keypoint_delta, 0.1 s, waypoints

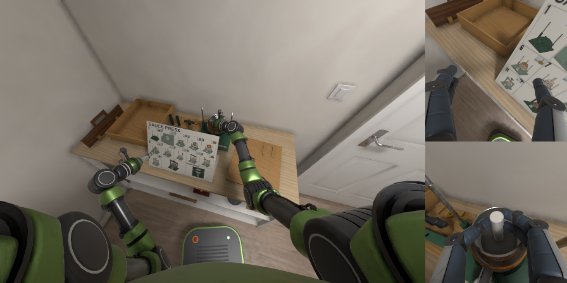R 28 676 690, -10 47 88, 99 -1 12, 15, tips 0 -15 145, 12 16 147, -12 17 146. L -391 644 365, -29 67 69, 92 0 38, 126, tips 0 75 145, 12 -74 147, -12 -74 147. Base. Head -3 54. Camera 835, 0 81 59, 100 0 0

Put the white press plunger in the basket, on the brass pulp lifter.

R500501501513499502485499498t500500500i500499499m500499499 L500501500 B499500500
